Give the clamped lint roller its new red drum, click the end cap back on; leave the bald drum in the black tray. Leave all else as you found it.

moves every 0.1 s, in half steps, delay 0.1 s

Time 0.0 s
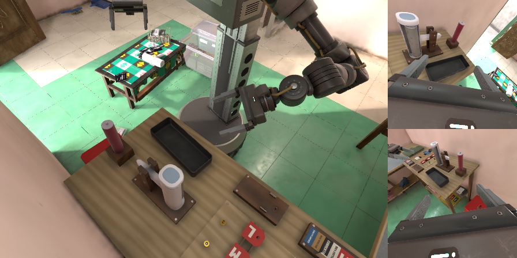C554 R444614451510545411401496487110e398598559 L522628356411544495489489599110e631618394

hold
B501500506
B504500521
B508500540
R501500496 L503502497 B511501555
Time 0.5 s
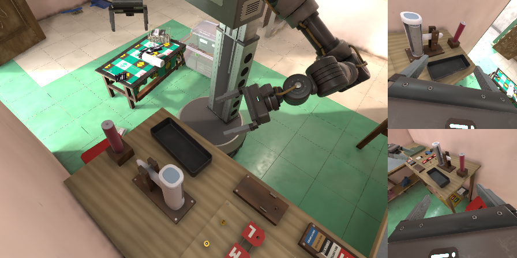C554 R446614447513545412401496483110e397598556 L527628355411544492485489598110e632618395

B511501560
R501500496 B510501555
B508500541
B505500523
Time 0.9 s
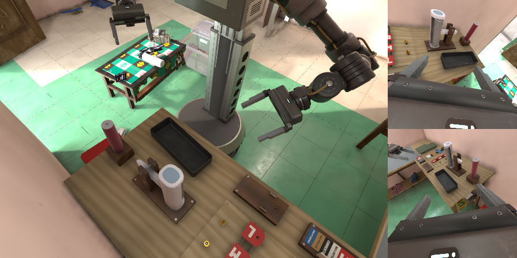C554 R453614429527545415405496468110e388598529 L548629351413544478470489595110e646618409

L497498503
R497500503 L495498503 B500500501
R499500504 B500500502
B501500505
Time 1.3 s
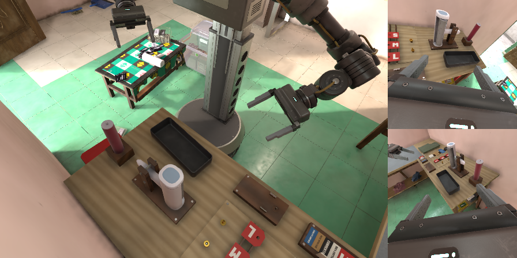C554 R454614426529545416406496465110e386598522 L551628351414544475467489594110e649618412

B501500507
B502500508
B502500509
B502500511
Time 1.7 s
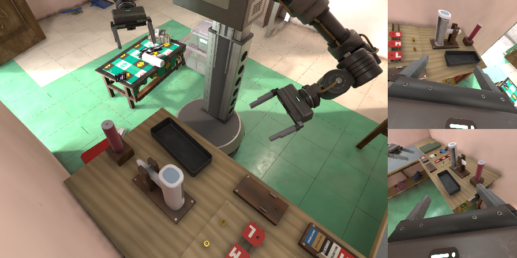C554 R456614424531545416407496463110e385598518 L554628351415544473465489593110e650618414

B502500513
B503500514
B503500515
B503500515
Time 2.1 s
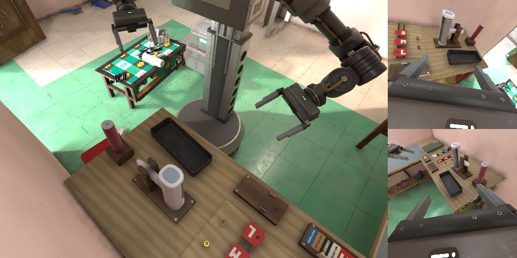C554 R458614421534545417408496460110e384598513 L559628351415544470462489592110e652618417

B503500516
B503500517
B503500518
B504500518
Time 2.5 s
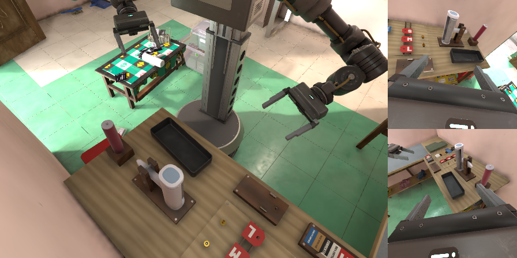C554 R461614416538545419410496456110e383598506 L565628351417545466458489590110e655618421

B504500518
B504500519
B503500519
B503500519
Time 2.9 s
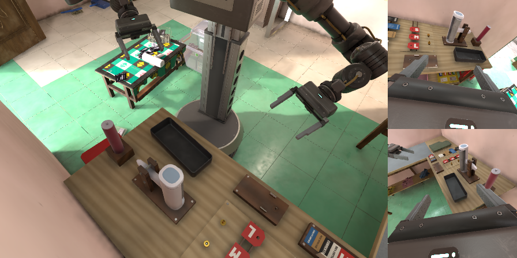C554 R465614411542545421413496451110e382598496 L572628352419545462453489588110e659618427

B503500518
B504500518
B504500517
B503500517
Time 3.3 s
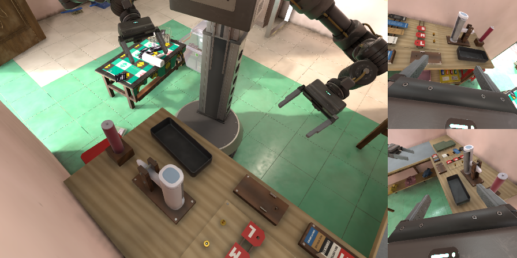C554 R469614406546545424416496447110e382598487 L579628353421544458448489585110e662618432

B503500516
B503500515
B503500513
B502500513
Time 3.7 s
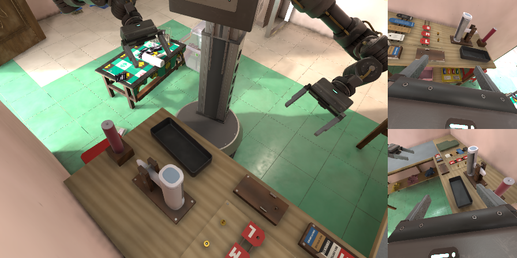C554 R473614402550545426418496443110e382598477 L586628354423544454444489582110e664618438

B502500512
B502500510
B502500508
B501500507
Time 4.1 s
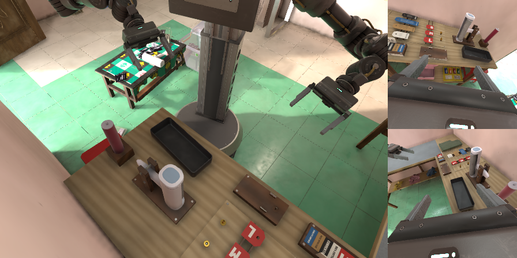C554 R476614400552545428420496440110e382598472 L590628355425544452442489581110e666618441

B501500506
B501500505
hold
hold
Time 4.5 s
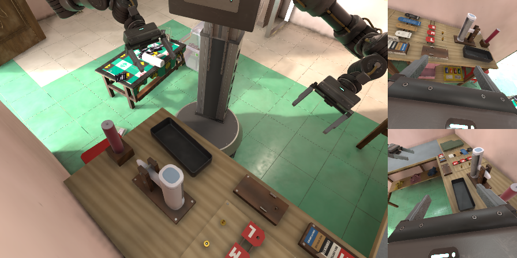C554 R477614398553545428421496439110e383598470 L592628355425544451441489580110e666618442

hold
hold
hold
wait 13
R501500498500502500469 L497498497500500500460
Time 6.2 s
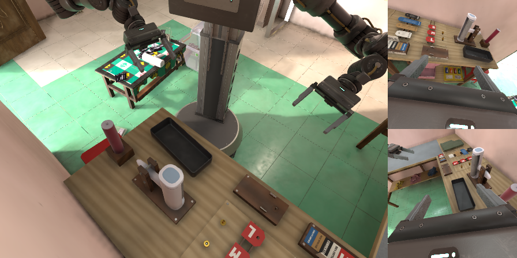C554 R477614398553545428421496439110e383598469 L592628355425544451441489580110e666618443

R499500483504506499500 L483494486497502501460
R499502464507512498500 L468488469495504503460
R499504437514522496500 L447484448493506502500
R501506416518528495500 L432482430491506501461
